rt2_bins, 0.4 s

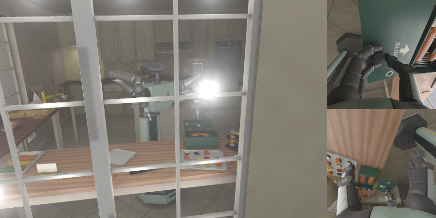R 405 -381 255, 6 22 -97, -97 24 0, 126, tips 0 -75 145, 23 74 147, 0 74 147, -23 74 147. L 486 112 140, 13 -10 -99, 78 -61 16, 26, tips 0 13 146, 23 -8 146, 0 -30 146, -23 -6 145. Base. Camera 1791 -1294 784, -76 59 -28, 62 78 -3

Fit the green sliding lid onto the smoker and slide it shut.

0 128 128 128 128 128 128 0 128 128 128 128 128 128 128 128 128 128 128 128 129 123 125 121 119 127 233 128 128 128 128 128 128 128 128 128 128 128 128 128 128 128
